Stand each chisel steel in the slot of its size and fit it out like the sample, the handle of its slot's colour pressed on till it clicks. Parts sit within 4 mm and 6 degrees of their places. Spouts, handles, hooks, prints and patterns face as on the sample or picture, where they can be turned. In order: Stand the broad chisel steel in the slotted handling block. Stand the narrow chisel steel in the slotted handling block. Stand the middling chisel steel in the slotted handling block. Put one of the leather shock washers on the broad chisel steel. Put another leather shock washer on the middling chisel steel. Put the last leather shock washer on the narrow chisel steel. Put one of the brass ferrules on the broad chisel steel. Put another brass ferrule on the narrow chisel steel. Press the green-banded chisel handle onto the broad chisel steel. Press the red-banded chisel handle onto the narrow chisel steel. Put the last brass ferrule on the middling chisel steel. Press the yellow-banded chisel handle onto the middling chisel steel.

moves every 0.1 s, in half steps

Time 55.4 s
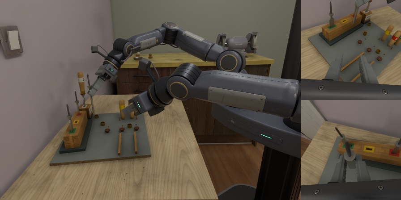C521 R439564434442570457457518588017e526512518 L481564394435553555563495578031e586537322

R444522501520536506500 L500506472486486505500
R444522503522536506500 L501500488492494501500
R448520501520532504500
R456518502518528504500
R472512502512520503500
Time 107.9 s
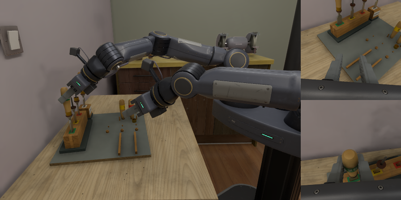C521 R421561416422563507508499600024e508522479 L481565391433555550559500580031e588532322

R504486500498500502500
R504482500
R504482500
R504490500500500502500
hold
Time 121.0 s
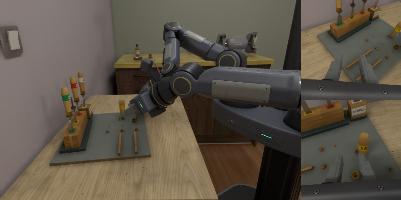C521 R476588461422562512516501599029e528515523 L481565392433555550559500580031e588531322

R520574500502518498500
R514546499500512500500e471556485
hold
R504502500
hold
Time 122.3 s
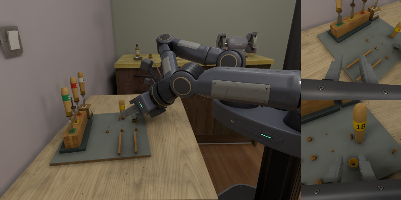C521 R479599461424562519524500597029e521527519 L481565392433555550559500580031e588531322

R502462500
R502438498
R502424498
R502430500
R502450500
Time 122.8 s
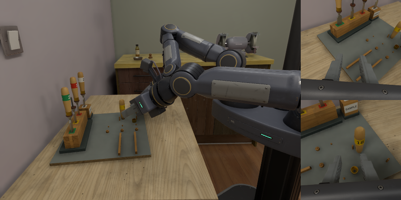C521 R479585461424562519524500597035e527513520 L481565392433555550559500580031e588531322

R502476500e508490503
hold
R502498500
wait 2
R502500500
R504504500502498496500
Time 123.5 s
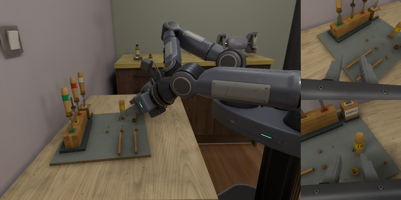C521 R478582461424562519524500597035e528512521 L481565392433555550559500580031e588531322

R506508503505494488500e503508508
R510512503507490485500e505514514
R512518505508486479500e510516523
R512518503506482476500e515516529
R514518501504476474500e521520534
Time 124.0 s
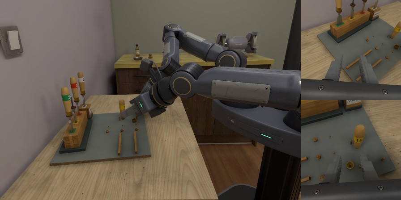C521 R480586462433572515514492599035e530515525 L481565392433555550559500580031e588531322

R516518499504472472500e521524534
R514514497502468474500e525524536
R513506493498464476500e531524541
R513498491494460479500e535524539
R509488491491458485500e539524542
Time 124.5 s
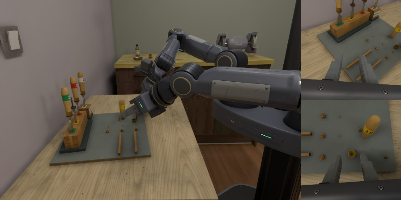C521 R483589461449586497481492598035e538521535 L481565392433555550559500580031e588531322

R505480492487458491500e543526540
R499472494486460499500e543526538
R497462494486460505500e543522534
R492454497485464511500
R490452501485468515500
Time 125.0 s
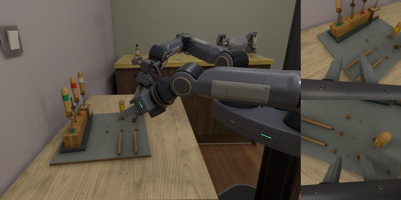C521 R483581460455584469448503585035e549526545 L481565392433555550559500580031e588531322

R490450505486472517500e540520526
R489452507488476519500e534516519
R489454507490480519500e533508517
R491462507492486517500e525510512
R493470507495490514500e519508510
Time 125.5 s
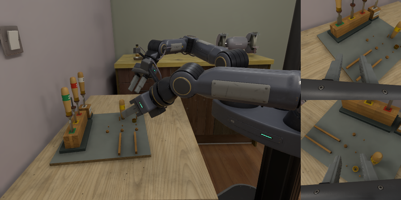C521 R479569462451573452431501572035e559530550 L481565392433555550559500580031e588531322

R497482506497494508500e512502505
R500490502498498504500
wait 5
R504498498
hold
R504498500
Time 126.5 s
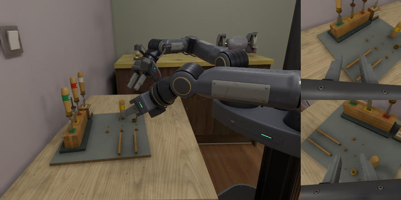C521 R479567462449570449429500571035e560530551 L481565392433555550559500580031e588531322

hold
hold
R504518498
R504542498
R502570498
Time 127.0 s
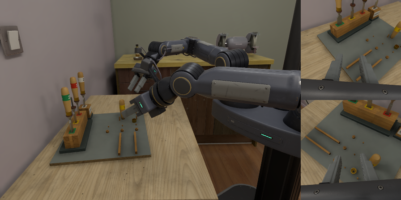C521 R479571462449570449429500571035e560532551 L481565392433555550559500580031e588531322

R502590500e494554503
R502602500e492566501
R504600500e494562499 Le500500500
R504578500e498550498
R502556498 Le502510498
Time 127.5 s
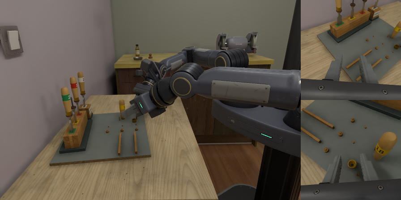C521 R479596462450570449429500571035e560547551 L481565392433555550559500580031e588531322

R502528500
R502508500
hold
hold
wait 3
R502496500
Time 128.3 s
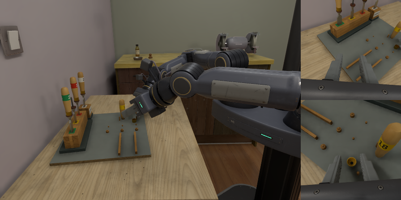C521 R479599462449570449429500571035e559550551 L481565392433555550559500580031e588532322

hold
hold
hold
R500510498
R498522496
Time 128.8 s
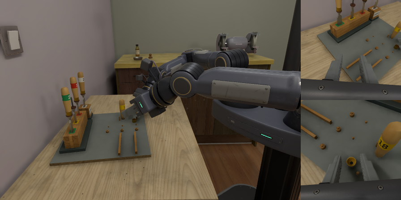C521 R478601462450570449429500571035e559550551 L481565392433555550559500580031e588532322

R497526494
R499524494
R500514496
hold
R502498500
R502498500500500500479
hold
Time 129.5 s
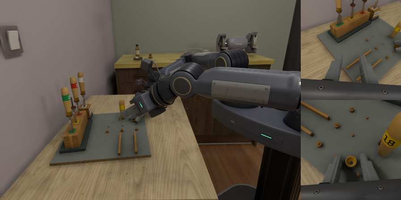C521 R478605461450570449429500571035e558553550 L481565392433555550559500580031e588532322

R502498500
hold
hold
hold
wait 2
R500480498500502500490
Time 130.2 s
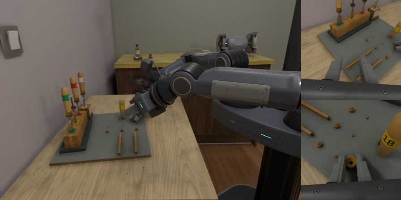C521 R478605462450570449429500571019e558553550 L481565392433555550559500580031e588532322

R495462493500504500500
R476446478500512500500
R455438462500518500500e436482470
R442436453502522502500e421486459
R436438450502524502500e418484453
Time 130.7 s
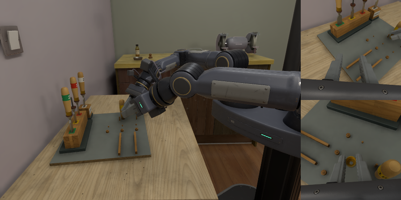C521 R467591453443570457440500580019e546548545 L481565392433555550559500580031e588532322

R430446448500524500500e415484442
R424452449500524500500e416484432
R423452459500524502500e427482435
R425446467500524502500e439476438
R424440471500524502500e442472433
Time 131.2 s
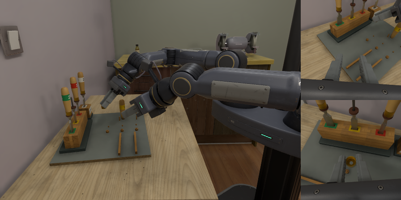C521 R447577442435570470459500591019e526543529 L481565392433555550559500580031e588532322

R426432471500524500500e446464429
R430432474500522500500e450466425
R434434476500522502500
R447446483502518502500
R465464489502512502500
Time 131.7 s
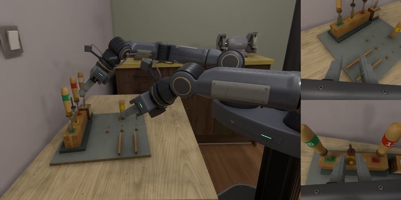C521 R429562436431570483476500597019e515534511 L481565392433555550559500580031e588532322

R482480494500506502500
R498492498
hold
R504498500500500500500
R500498500
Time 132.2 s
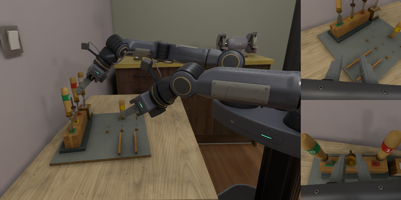C521 R428561436430570484478500598019e514533509 L481565392433555550559500580031e588532322

R486498495
R475500492
R467504491
R471508491
R482514494
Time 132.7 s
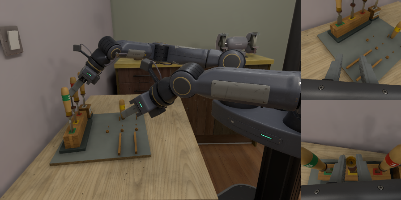C521 R421563434430570484478500598019e511534503 L481565392433555550559500580031e588532322

R496520498
R502528500
R504534500
R504536500e496528498
R504530498
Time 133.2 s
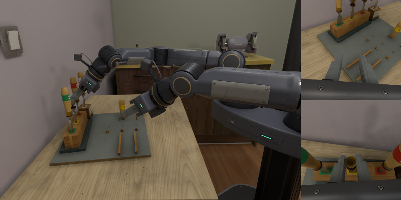C521 R420571434430570484478500598019e511538504 L481565392433555550559500580031e588532322

R504518498
hold
hold
hold
R502498500500500500516
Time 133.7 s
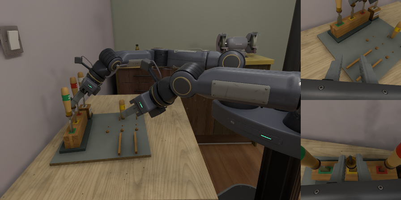C521 R421573434430570484478500598019e511540504 L481565392433555550559500580031e588532322

hold
hold
hold
hold
hold
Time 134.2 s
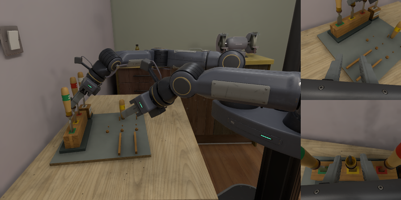C521 R420573434430570484478500598035e511540504 L481565392433555550559500580031e588532322

R514494503500500500511
R534494507500502500500
R558492523500504502500
R580494545499510506500e532494565
R591494562499514506500e542492574
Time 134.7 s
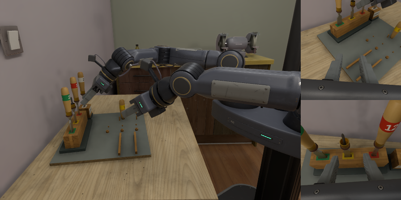C521 R434572441428568487483500599046e515538513 L481564392433555550559500580031e588532322

R594498571499514506500e549494577
R592500572499514506500
R592500572499516506500
R590502570501516506500e557492561
R590510570501514506500e561504560
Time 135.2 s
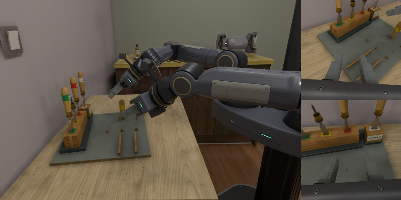C521 R457573460423563497496499600046e530536532 L481565392433555550559500580031e588532322

R585530566499514506500
R573554557499516506500
R551564539500514504500
R526560520500510504500
R509542507
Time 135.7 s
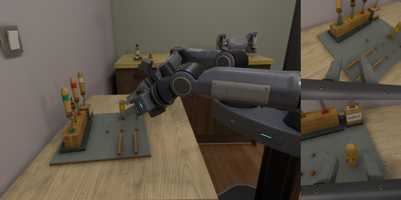C521 R471587470420560505507500600046e541544542 L481565392433555550559500580031e588532322

R504520500
hold
hold
hold
R492504501500502500500
R480510502e491516491
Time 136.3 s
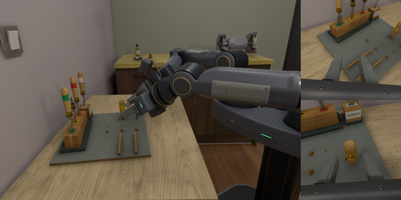C521 R470588470420560506508500600046e541546541 L481565392433555550559500580031e588532322

R472516502
R470520501
R474518502
R478514502
R488506501
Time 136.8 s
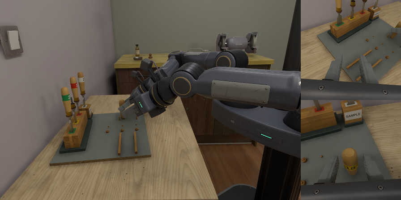C521 R462593471420560506508500600046e539550540 L481565392433555550559500580031e588532322

hold
hold
R502498500500500500460
R502498500500500500460
R502498500500500502460
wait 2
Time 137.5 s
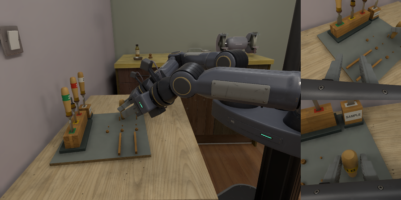C521 R461594471420559506508500600027e539551540 L481565392433555550559500580031e588532322

R504498498500500500466
hold
hold
R502498500
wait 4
R500480498502498500500
R497462494
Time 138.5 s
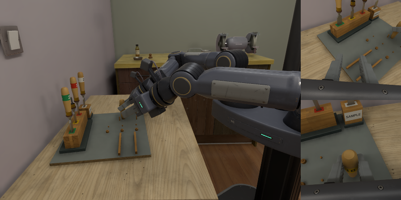C521 R461593471420559506507500600024e539549540 L481565392433555550559500580031e588532322

R480444478500494500500
R463434465500488500500
R452428454500486500500e466462471
R448428449500486500500e465468469
R444428447500486502500
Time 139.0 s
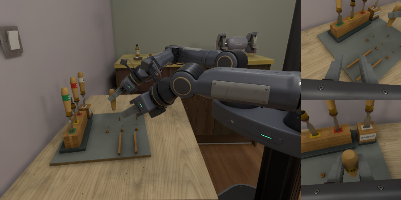C521 R451577462420560499498500600024e532539534 L481565392433555550559500580031e588532322

R443428445500484502500
R444436447500484500500
R441434443498486500500e460478448
R439438442500486502500e461486446
R437442440500486502500e461488442
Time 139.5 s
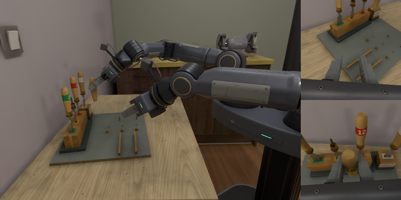C521 R435560447421560488485500599024e522532522 L481565392433555550559500580031e588532322

R437444440500486502500e461486436
R441452443500486500500e464490435
R454462454500488502500e471496445
R469474469500492502500
R485486485
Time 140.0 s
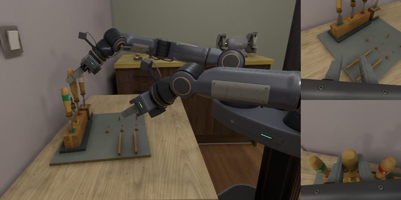C521 R421549435422560479474500597024e514529508 L481565392433555550559500580031e588532322

hold
hold
hold
hold
R496508500
R492516497
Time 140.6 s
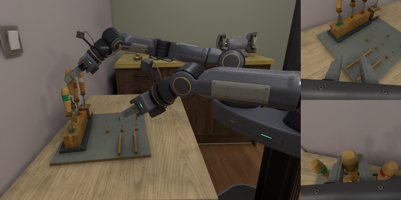C521 R419549434422559479474500596024e513530506 L481565392433555550559500580031e588532322

R494522497
R500524498
R502534500
R504542500
R502542500500500498500
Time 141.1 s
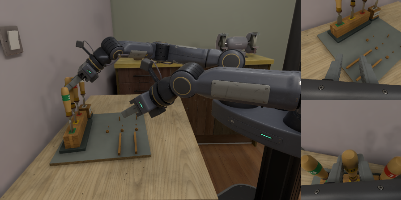C521 R418558434422559479474500596024e513534507 L481565392433555550559500580031e588532322

R500536500
R500532502500500496500
R500540504503500494500
R497552506503500490500e495526493
R495560508503500490500
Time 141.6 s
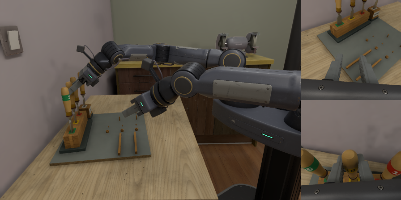C521 R418561433423560478473500596024e512536506 L482564391432555550559500580031e588532322

R495562508503502490500
hold
hold
hold
R495542506503502492500
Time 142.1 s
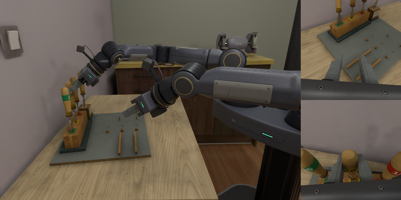C521 R419561433423560478473500596024e512536506 L482564391432554550559500580031e588532322

R498522504500502496500
R500502502500502498500
R502486500500500502500
R504482500
R504480500
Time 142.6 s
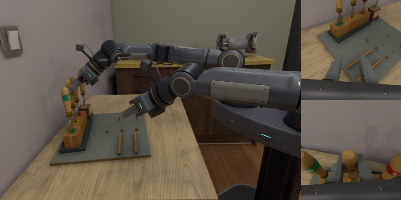C521 R418560434423560478473500596024e513535507 L481565392433555550559500580031e588532322

hold
hold
hold
R504504498500500504500
R506510501499500506520
R506510501
